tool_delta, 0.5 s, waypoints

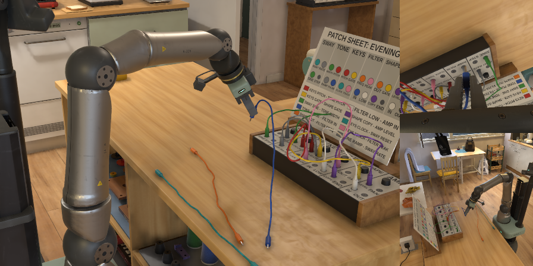R 137 496 1343, 44 85 29, -22 -20 95, 11. Base. Camera 677, 0 39 92, 100 0 0

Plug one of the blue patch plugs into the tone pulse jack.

R470461581500473461490 B500500500
